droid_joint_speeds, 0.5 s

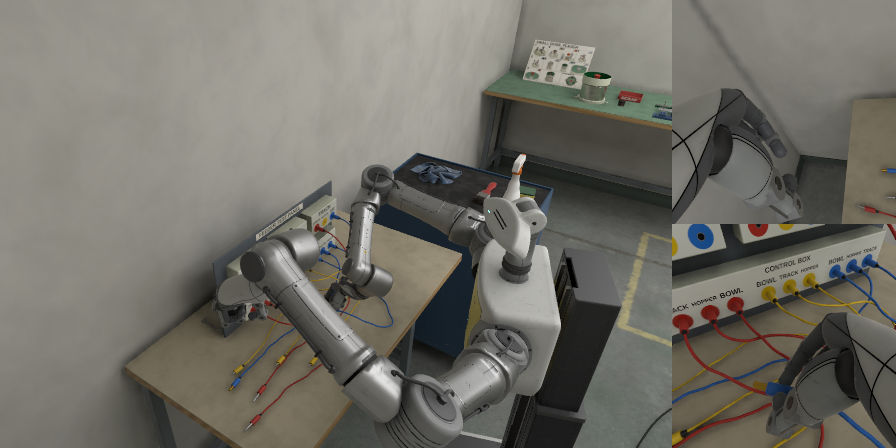R joints 95 44 -90 123 -125 94 -1, 549 -77 103, 46 36 -81, 45 -88 -14, 1, tips 18 37 122, 19 61 123, 7 49 68, -11 46 60. L joints 115 87 -80 87 -84 83 -134, 602 349 462, 5 -17 -98, -96 -29 0, 10, tips 17 -32 122, 18 -70 124, 7 -47 80, -11 -43 71. Torso joints 654. Base. Camera 245 1027 1171, 20 -81 -54, -97 -24 1

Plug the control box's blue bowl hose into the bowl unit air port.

[0.00, 0.37, 0.14, -0.15, 0.36, 0.08, 0.11, 1.00, -0.001, -0.005, 0.002, -0.001, 0.005, 0.003, 0.000, 0.000, 0.000, 0.000, 0.000, 0.000, 0.00, 0.00, 0.00, 0.00, 0.00, 0.00, 0.00, 0.90, 0.000, 0.000, 0.000, 0.000, 0.000, 0.000, 0.000, 0.000, 0.000, 0.000, 0.000, 0.000, 0.001, 0.000, 0.000, 0.000]
